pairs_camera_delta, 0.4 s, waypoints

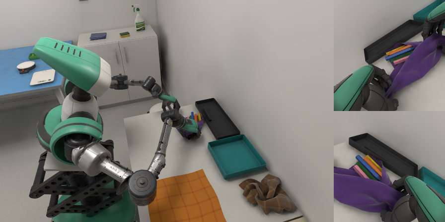R 110 117 1093, 0 67 74, 95 -23 20, 34, tips 15 22 124, 21 71 125, 4 72 125, -13 72 122, -28 74 109. L 25 14 1227, 9 87 48, -98 16 -11, 35, tips 15 -22 124, 21 -72 125, 4 -72 125, -13 -72 121, -28 -74 109. Base. Camera 802, -5 -78 -63

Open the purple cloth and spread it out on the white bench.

R: position x=-1 y=-9 z=-8 grip=+6 thumb thumb_x=+0 thumb_y=-3 thumb_z=+0 index index_x=+0 index_y=+3 index_z=+0 middle middle_x=+0 middle_y=+3 middle_z=+0 ring ring_x=+0 ring_y=+3 ring_z=+0 little little_x=+0 little_y=+3 little_z=+0 | L: position x=+0 y=-10 z=-7 grip=+6 thumb thumb_x=+0 thumb_y=+3 thumb_z=+0 index index_x=+0 index_y=-3 index_z=+0 middle middle_x=+0 middle_y=-3 middle_z=+0 ring ring_x=+0 ring_y=-3 ring_z=+0 little little_x=+0 little_y=-3 little_z=+0 | base forward=+0 left=+0 turn_left=+0.0
